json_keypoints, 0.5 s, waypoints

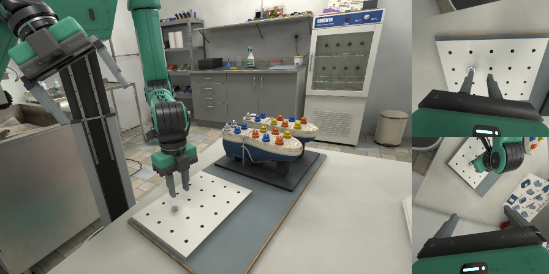R 517 12 365, 31 36 -88, 15 90 42, 110. L 459 164 80, 0 -1 -100, -17 99 -1, 32. Base. Camera 952 9 439, -82 42 -38, 48 88 -7
{"right": {"points": [480.3, -31.6, 471.0, 507.8, -46.7, 338.2, 526.6, 69.9, 392.4]}, "left": {"points": [458.8, 164.3, 199.6, 454.4, 189.3, 79.4, 463.1, 137.9, 79.7]}, "base": [0.0, 0.0, 0.000]}

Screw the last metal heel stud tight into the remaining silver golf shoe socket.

{"left": {"points": [470.1, 140.0, 185.6, 461.0, 163.3, 65.4, 479.8, 114.8, 65.8]}, "base": [0.0, 0.1, 0.001]}
